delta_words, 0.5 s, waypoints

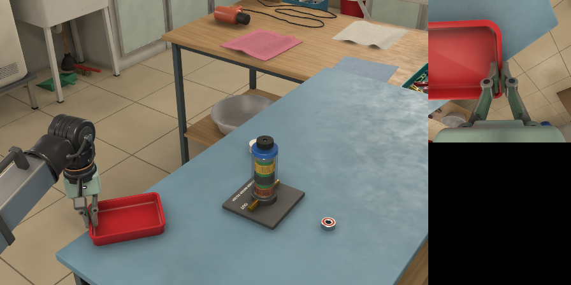R -306 764 887, 0 100 0, -97 0 -23, 2. Base. Camera 788, -2 54 84, 100 4 0

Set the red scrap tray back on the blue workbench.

R right 48 near 39 close 2 B500500500
